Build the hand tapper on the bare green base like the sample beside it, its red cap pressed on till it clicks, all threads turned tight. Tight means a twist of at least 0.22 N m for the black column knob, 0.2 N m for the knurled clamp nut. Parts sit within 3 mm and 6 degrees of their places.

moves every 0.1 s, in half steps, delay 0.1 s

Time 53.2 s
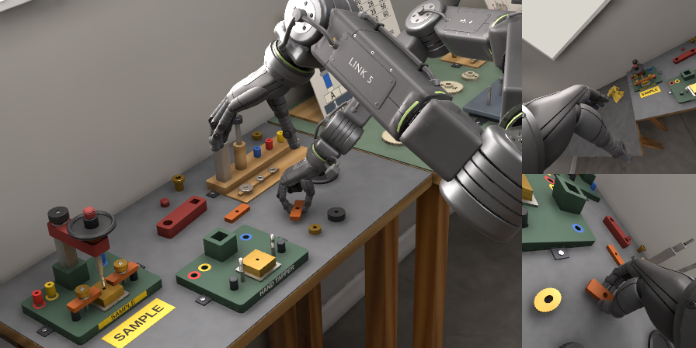C529 R503742642500600500403500525017t513524604i520554605m505554605r492534551l482533547e579660675 L488630508500600500596500472081t513510603i518411604m503410605r489410602l476412586e551614444

R447440379502524501500e401494435
R442442375502526501500e397498421
R443444374500526500500r500501498l500501498e398496412
R443444374500526500500e396486398
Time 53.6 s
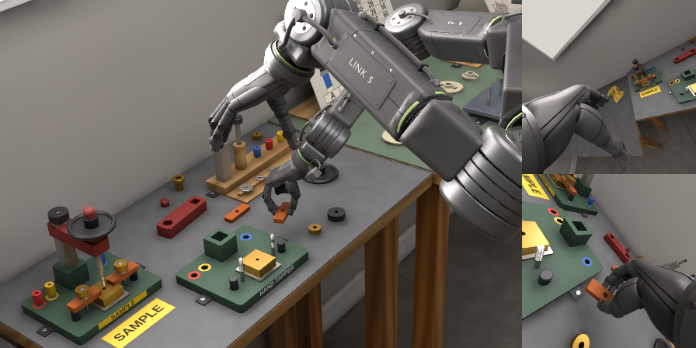C529 R495732625500600500407500537017t513524604i520554605m505554605r492533549l482533545e566659666 L488630508500600500596500472081t513510603i518411604m503410605r489410602l476412586e551614444

R444444372500526500500e396460386
R444446372500526500500e398442370
R443448371500528500500t501518494r499501500l500501499e408430357
R445462378500528500500e421434347
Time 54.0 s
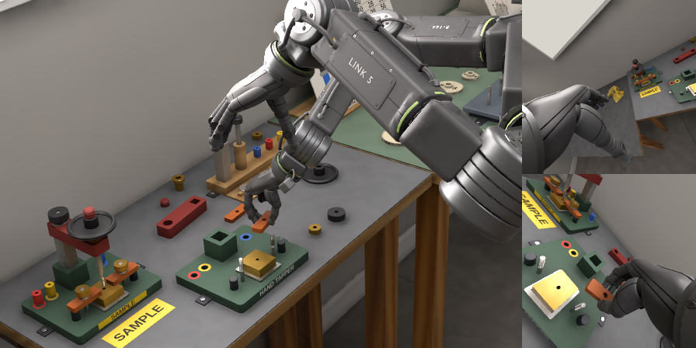C529 R485724605500600500413500550017t513524604i520554605m505554605r492534548l482534543e550654650 L488630508500600500596500472081t513510603i518411604m503410605r489410602l476412586e551614444

R447482384500524503500e440458348
R459504408500518503500r500501499e460488374
R473522439e477516412
R487530470e491524453
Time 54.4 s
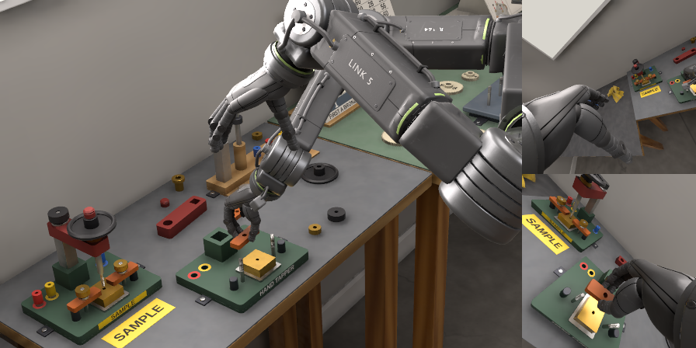C529 R476720586500600500421500561017t512524604i520554605m505554605r491535547l482535542e539646627 L488630507500600500596500472081t513510603i518411604m503410605r489410602l476412586e551614444

R497526490e495522476
R501518498
R502512501
Re500516497
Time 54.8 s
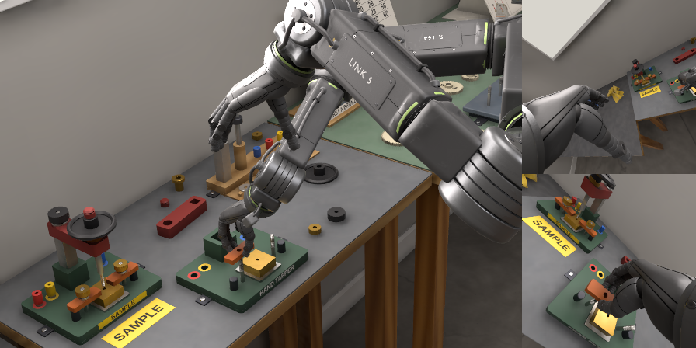C529 R474725582500600500422500563017t512524604i520554605m505554605r491536547l482535542e537649621 L488630508500600500596500472081t513510603i518411604m503410605r489410602l476412586e551614444

hold
R503500502
hold
hold
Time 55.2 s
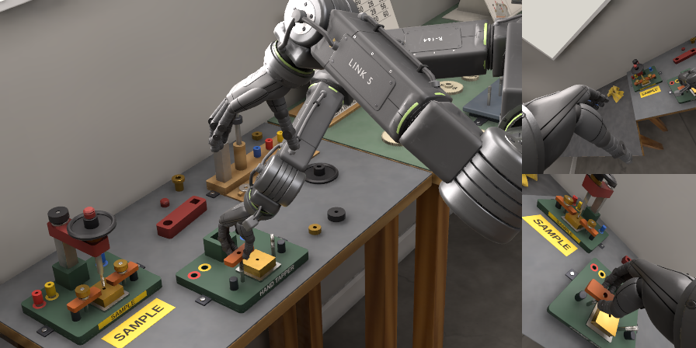C529 R474726582500600500422500563017t512524604i520554605m505554605r491536547l482535542e537651621 L488630508500600500596500472081t513510603i518411604m503410605r489410602l476412586e551614444

hold
hold
hold
hold
R503496502
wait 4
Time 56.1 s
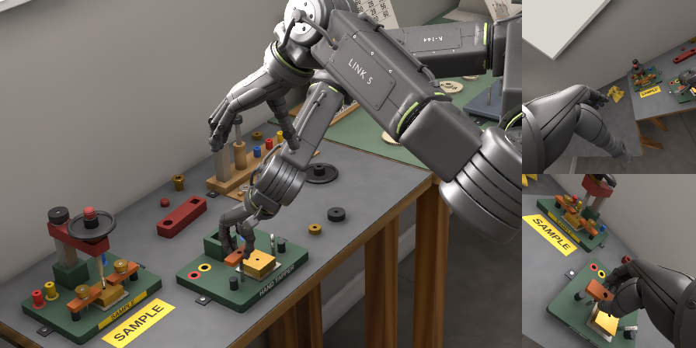C529 R474726582500600500422500563017t512524604i520554605m505554605r491536547l482535542e538651621 L488630508500600500596500472081t513510603i518411604m503410605r489410602l476412586e551614444

hold
R504500501t503518494i498491497
hold
hold
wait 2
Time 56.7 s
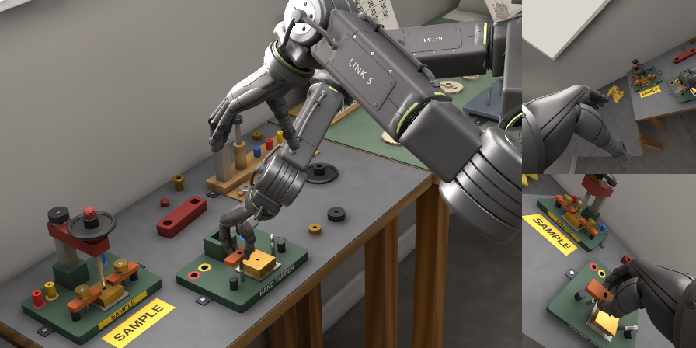C529 R474726582500600500422500563017t513524604i520554605m505554605r491536547l482535542e538651621 L488630508500600500596500472081t513510603i518411604m503410605r489410602l476412586e551614444

hold
R503498502500502500500
R505498504
R505500504
R504502501499500502500
R504504501
R503506500
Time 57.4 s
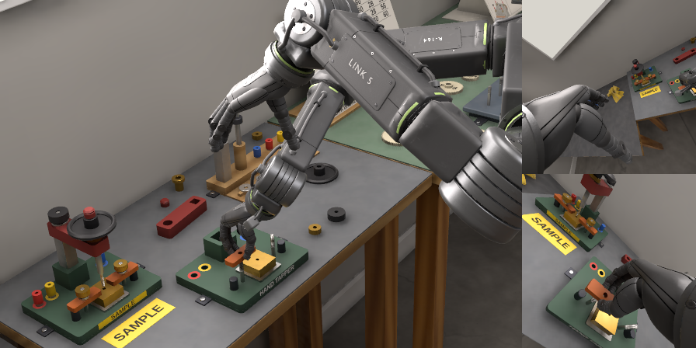C529 R475726582500600500423500564017t513524604i520554605m505554605r491536547l482535542e538651621 L488630508500600500596500472081t513510603i518411604m503410605r489410602l476412586e551614444

R503508502t501518495
R502510501
R503510502
R502510501
